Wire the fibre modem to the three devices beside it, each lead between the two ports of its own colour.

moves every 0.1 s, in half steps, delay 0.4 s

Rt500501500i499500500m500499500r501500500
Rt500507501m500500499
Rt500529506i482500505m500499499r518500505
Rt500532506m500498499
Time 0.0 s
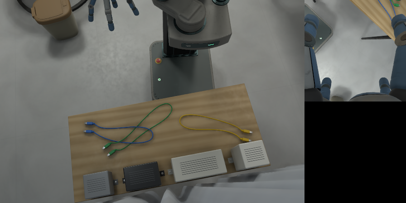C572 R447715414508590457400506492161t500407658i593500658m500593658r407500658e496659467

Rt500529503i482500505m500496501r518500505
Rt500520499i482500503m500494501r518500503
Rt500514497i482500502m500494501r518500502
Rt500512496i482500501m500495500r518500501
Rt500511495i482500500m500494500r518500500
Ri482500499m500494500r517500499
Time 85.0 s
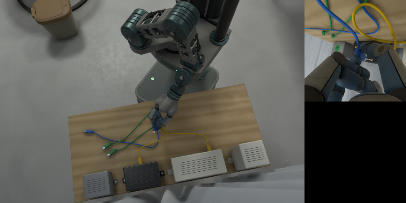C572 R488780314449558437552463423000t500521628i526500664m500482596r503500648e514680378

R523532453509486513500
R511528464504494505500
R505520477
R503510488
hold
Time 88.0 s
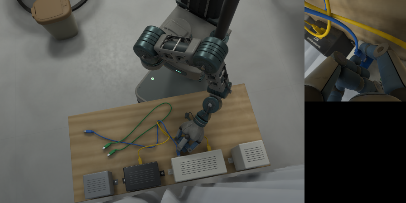C572 R512790289446553435576497435000t500521628i525500663m500482596r502500648e537696356

hold
R502502497498500506500
R505504496498500511500
R503504495499500502500
R500502493501500491500
R498502492
R501502491500500500500
hold
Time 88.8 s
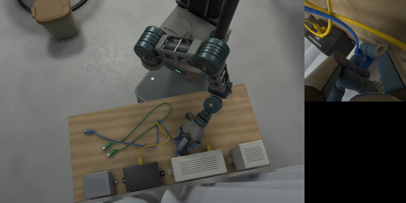C572 R512790288444551434576500435000t500521628i525500664m500482596r503500648e539698355

hold
hold
hold
hold
hold
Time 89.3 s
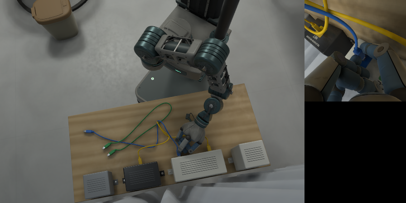C572 R513790287445552434576498435000t500521628i526500664m500482596r503500648e538697355

Ri492500497r501500499
Ri483500494r502500498
Rr503500497
Rr504500496
Rr506500495
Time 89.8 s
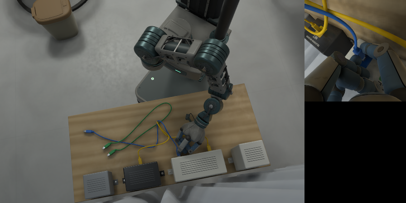C572 R513790287445552434576498435000t500521628i526500664m500482596r503500648e538697355

Rr508500494
Rr510500493
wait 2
R499502497
R500502496
hold
R502502494
R501502491
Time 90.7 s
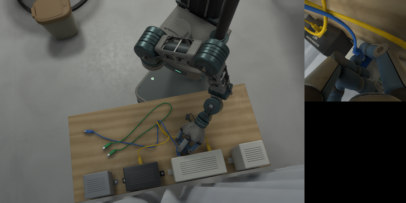C572 R513790287445552434576498435000t500521628i524500663m500482596r502500647e538697355

Rr502500500
Rr503500500
R500502496500500500500r504500500
Rr506500498
Rr508500497
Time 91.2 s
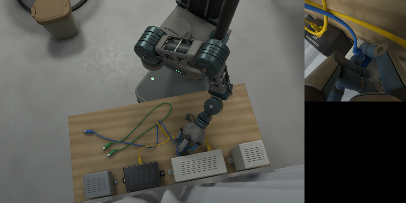C572 R513790287445552434576498435000t500521628i525500664m500482596r502500647e538697354

Rr509500496
hold
R499502497
R498502499
R498502499
hold
R498502499
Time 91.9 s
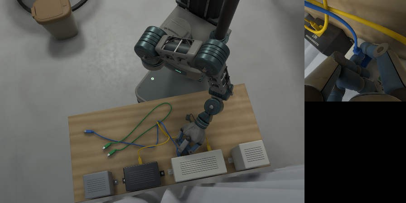C572 R513790287445552434576498435000t500521628i526500664m500482596r503500648e538697354

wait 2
Ri507500499r500500497
Rr498500498
Ri507500499r497500499
Ri505500499r500500498
Ri499500499r502500498
Ri498500498r503500499
Ri501500498r502500500
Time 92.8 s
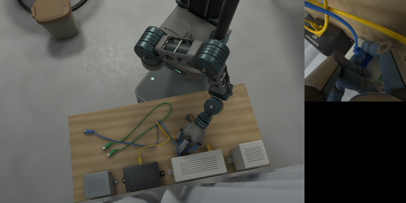C572 R513790286445552434576498435000t500521628i531500663m500482596r502500647e538697354

Rr503500500
Ri501500498r504500500
Ri499500498r506500499
Rr506500498
Rr506500496
Rr506500494
R497500505r504500495
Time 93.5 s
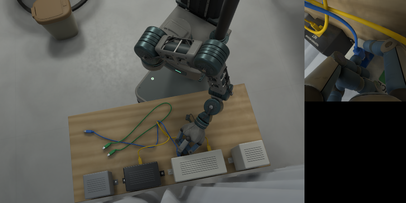C572 R513790286445552434576498435000t500521628i533500660m500482596r503500648e538697354

R490498515r503500496
R488498523r503500496
R484500525i499500500r503500496
R489502521m500495500r502500498
R492504512i500500499r501500499
R497504505r501500500
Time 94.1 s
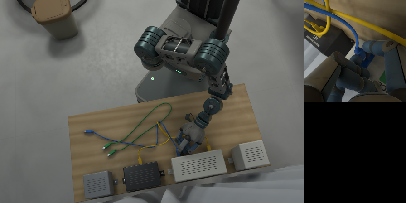C572 R512790288445552434576498435000t500522627i532500659m500482596r504500647e538697355

Rr501500500
R499502502
hold
R500500500r501500499
Ri492500500
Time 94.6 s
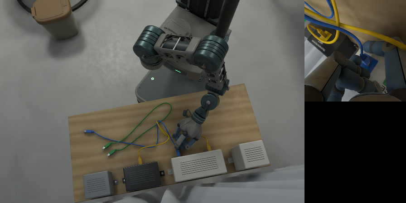C572 R510791292445552434576498435000t500522627i532500658m500482596r503500647e537696357

Ri493500501
Ri493500501
Ri491500499
Ri489500498r503500498
Ri489500497r504500497
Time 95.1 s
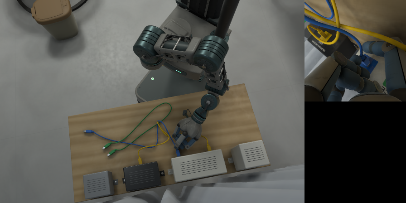C572 R510791292445552434576498435000t500522627i529500658m500482596r503500648e537696357

Ri488500497r506500496
Ri487500496r508500494
Rr510500493
Ri486500495r512500491
hold
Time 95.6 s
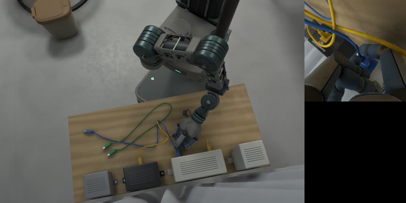C572 R509791292445552435576498435000t500522628i523500659m500482596r502500648e537696357

Ri486500494r513500490
Ri485500494r513500489
hold
R503502495
R505502489
R506502483
R509500479i484500492
R511500476i484500493
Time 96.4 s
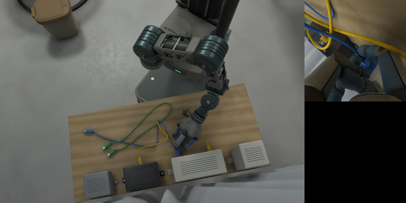C572 R509791292445552435576498435000t500522628i520500660m500482596r502500648e537696357

R511502476
R512504477
R516504472r510500493
R521502471r509500494
R521498478
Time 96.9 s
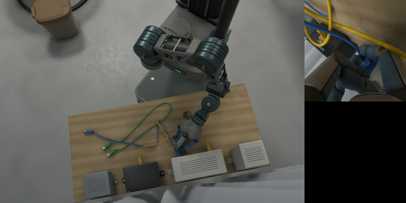C572 R509791290444552435575499434000t500522627i522500660m500482596r504500646e537697356

R520500480
R517502480
R516502479
hold
hold
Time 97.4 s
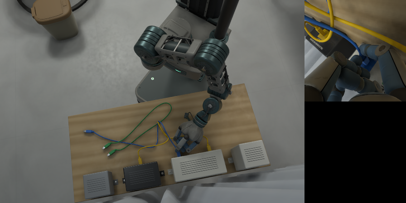C572 R510790289443552436575500434000t500522627i522500660m500482595r505500645e538697354

R511502486
R507502493
R502502497
R499500502
hold
Rr500500501
hold
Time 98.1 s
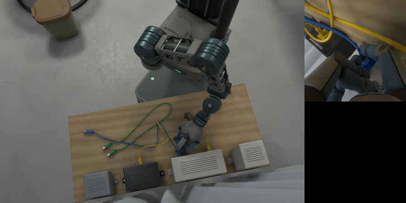C572 R511791289444552435575499434000t500522627i522500660m500482595r504500646e538697355

R498500499
Rr501500501
Ri507500499r502500501
R498500499r503500501
Ri507500499
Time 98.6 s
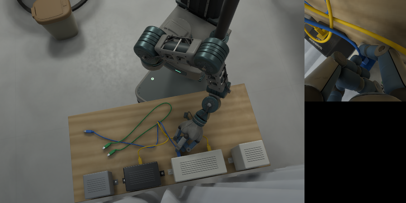C572 R511791289445552434576498435000t500522627i521500660m500482595r503500647e538697355

R500502500i509500500r502500500
Ri510500501r502500498
Ri507500501r502500497
Ri503500501r500500497
Rr499500497
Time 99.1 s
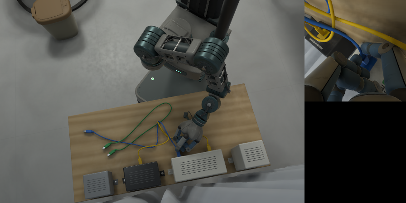C572 R510790289445552434576498435000t500522627i528500660m500482595r504500648e537696356

Rr500500497
Rr502500498
Ri501500499r502500500
Ri502500498
Ri503500498r501500500
R502498504i501500498r502500500
